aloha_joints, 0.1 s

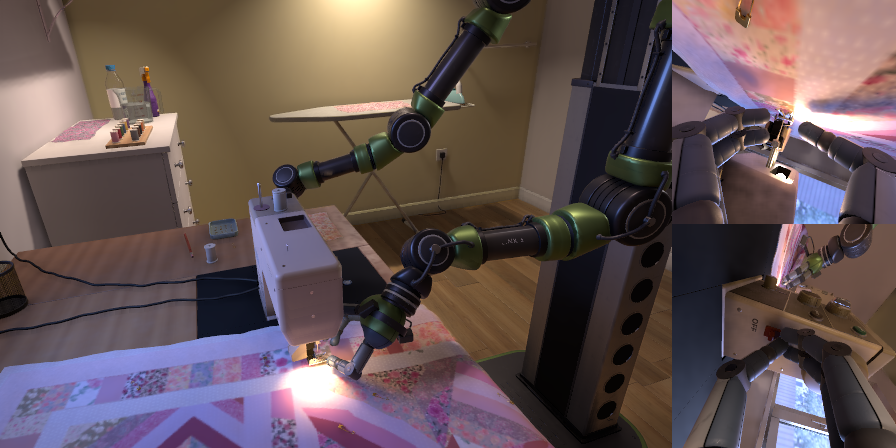R joints 18 27 47 52 -72 -128, 638 -173 77, 14 99 -8, -39 13 91, 0, tips 0 -4 145, 12 5 146, -12 5 146. L joints -9 1 88 -36 -50 -56, 635 155 30, 71 -33 -62, 22 94 -25, 28, tips 0 23 130, 12 -22 130, -12 -22 130. Torso joints 621. Camera 771 706 515, -26 -88 -40, -95 30 -4
[-0.153, 0.011, 1.538, -0.629, -0.876, -0.982, 0.22, 0.000, 0.023, 0.130, 0.012, -0.022, 0.130, -0.012, -0.022, 0.130, 0.317, 0.471, 0.826, 0.905, -1.261, -2.239, 0.00, 0.000, -0.004, 0.145, 0.012, 0.005, 0.146, -0.012, 0.005, 0.146, 0.621]

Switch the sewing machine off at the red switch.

[-0.152, 0.011, 1.538, -0.628, -0.876, -0.982, 0.22, 0.000, 0.023, 0.130, 0.012, -0.021, 0.130, -0.012, -0.021, 0.130, 0.310, 0.467, 0.833, 0.905, -1.259, -2.232, 0.00, 0.000, -0.002, 0.145, 0.012, 0.004, 0.146, -0.012, 0.004, 0.146, 0.621]
